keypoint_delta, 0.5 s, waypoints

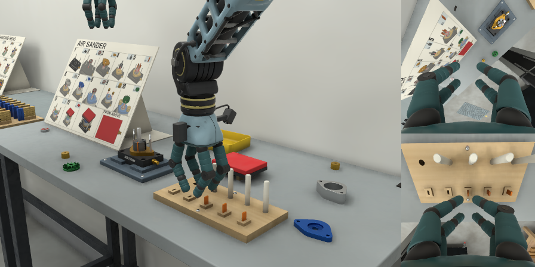R -5 312 708, 0 100 -1, 71 -1 -71, 14, tips 19 -15 131, 19 15 131, -19 15 131, -19 -15 131. L -252 46 1122, 0 100 0, -9 0 -100, 28, tips 18 22 131, 19 -22 131, -19 -22 131, -19 22 131. Base. Camera 1258, 0 29 96, 100 1 0

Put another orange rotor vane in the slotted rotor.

R501527499496499503505499500t500500500i500500500m500500500r500500500 L500500500499500495500500504t500499499i500500499m500500500r500500500 B500500500
